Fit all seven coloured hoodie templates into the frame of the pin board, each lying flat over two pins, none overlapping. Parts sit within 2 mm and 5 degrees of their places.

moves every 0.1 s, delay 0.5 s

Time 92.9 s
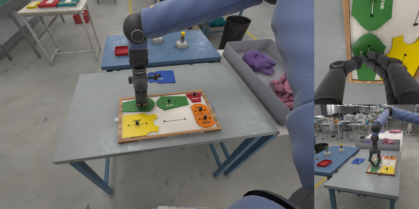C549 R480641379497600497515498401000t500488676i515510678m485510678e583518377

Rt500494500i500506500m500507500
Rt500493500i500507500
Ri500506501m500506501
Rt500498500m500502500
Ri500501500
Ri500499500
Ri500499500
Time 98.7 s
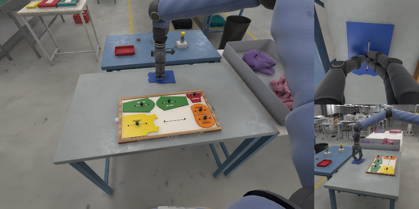C549 R504644441500600500506501400003t500486677i515511679m485510678e585521377

hold
R500493499
R500487499
R499480499
R499476498
R500475494t500505498m500498499e499486497
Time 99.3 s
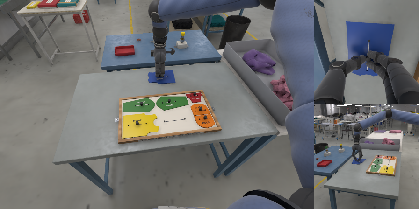C549 R504644441500600500506500400001t500487676i515511678m485510677e585521377

R502477487m500497499
R504480478500499499500t500506498i500495498
R506486468
R508492458499499500500
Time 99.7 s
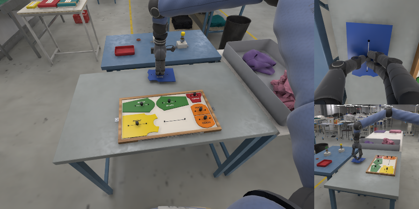C549 R504636441499600501506501400001t500487676i515511678m485510677e586517376

R509496451499498500500
R509498448e528498490
R509499448500499500500e526498490
R509499448499499500500e525499490
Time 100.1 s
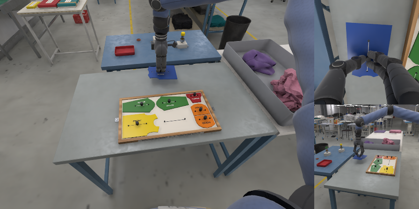C549 R506629430500600501507501400000t500488676i515511678m485510677e591511373

R510499448499498500500e524500490
R509499448e522502491
R509499448499499500500e520502491
R509499448e519501491
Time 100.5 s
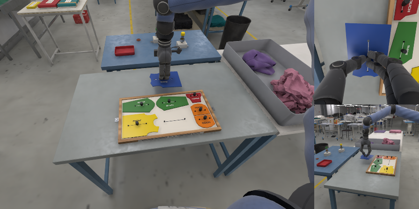C549 R510629408500600502509502400000t500488676i515511678m485510677e604510369

R509499448499499500500e516502492
R509498448499498500500e516501492
R509500449e513502493
R508503455498499500500e511502494
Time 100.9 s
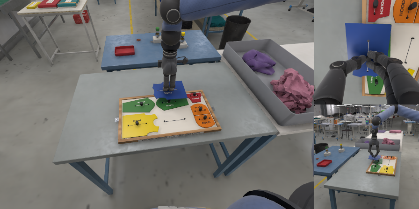C549 R514629389499600502511502401000t500488676i515511678m485510677e613509364

R506507463498499500500e509506497
R504511473499499499500
R502514482499499499500
R500512491
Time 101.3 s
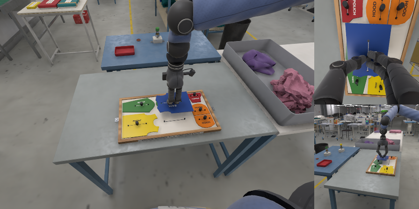C549 R519629365499600502513502401000t500488676i515511678m485510677e620508361

R500508497
R500504499
hold
hold
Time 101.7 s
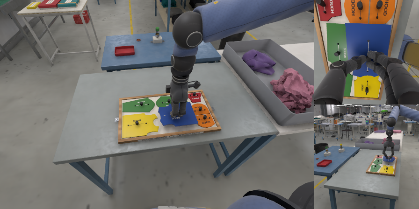C549 R520634356500600501514501401000t500488676i515511678m485510677e621511362

hold
hold
hold
hold
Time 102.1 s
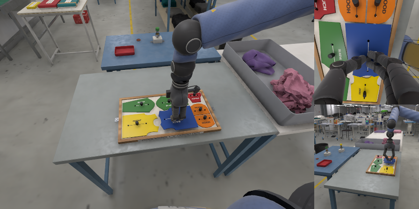C549 R521636355500600500514500401000t500488676i515511678m485510677e621513362

R499499500500501499500
R498500500499502497500
R497502500498503496500e487497506
R497502500497503496500e485493505
R498502500498502496500e487491504
R499503500499501498500e491490501
R500504499e497494499
R500503499
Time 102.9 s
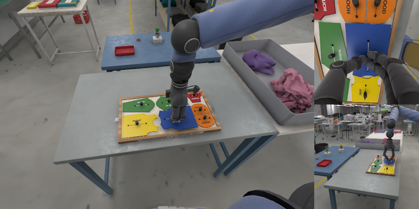C549 R520637356502600499512499401000t500488676i515511678m485510677e617512364

R499503499
R499503499
R499503499
hold
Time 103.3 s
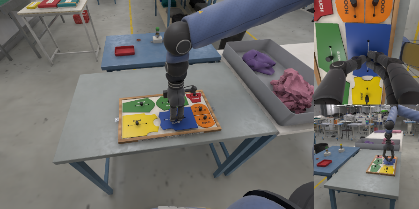C549 R520639356506600496510496401000t500488676i515511678m485510677e612508365

hold
hold
hold
hold
